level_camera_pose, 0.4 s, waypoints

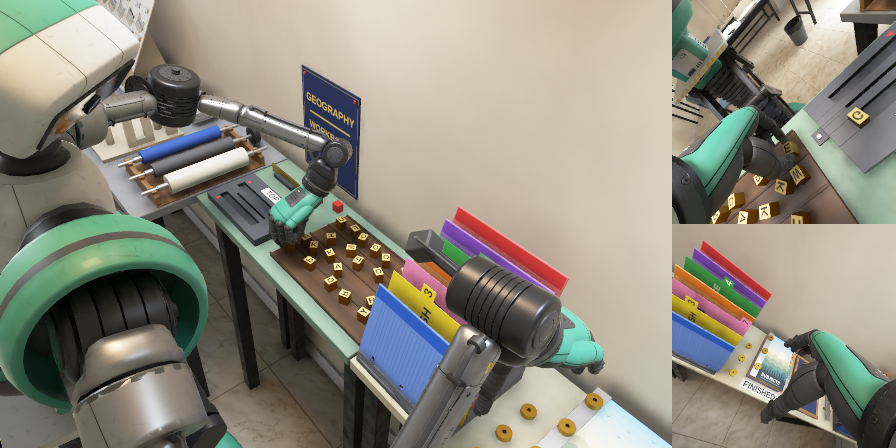R 198 493 337, 0 100 0, 82 0 58, 96, tips 15 -12 123, 21 106 124, 4 106 125, -13 107 122, -28 104 102. L -98 749 843, -1 100 0, 89 1 46, 6, tips 15 -32 124, 15 -62 125, 7 -44 71, -10 -40 63, -21 -39 57. Base. Camera 1585, 0 64 77, 100 0 0
R549623334500600500582500558096t500500500i500500500m500500500r500500500l500500500 L475687461499600500589501546006t500500500i500500500m500500500r500500500l500500500 B500500500

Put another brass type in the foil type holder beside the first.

L474679465499600500588501548000t501487496i502513496m500500495r500500496l500499496
